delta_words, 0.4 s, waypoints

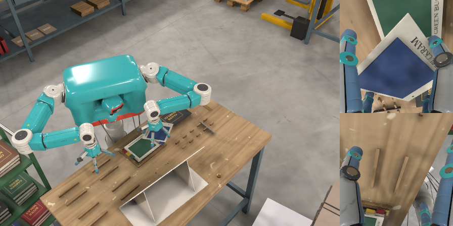R -439 1400 1071, 0 100 -2, -27 2 96, 126, tips 0 -73 123, 95 0 110, 0 72 124, -96 0 109. L -131 1392 1234, 3 99 11, -97 0 25, 124, tips 0 68 124, 80 0 120, 0 -69 124, -84 0 118. Base. Camera 1494, -3 71 71, 100 4 0

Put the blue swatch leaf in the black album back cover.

R right 0t500500500i501500499m500499500r501500501 L left 89 down 8 near 31 tipaway 1 cw 26 close 14t500472503i500500500m500544502r499500500 B500500499
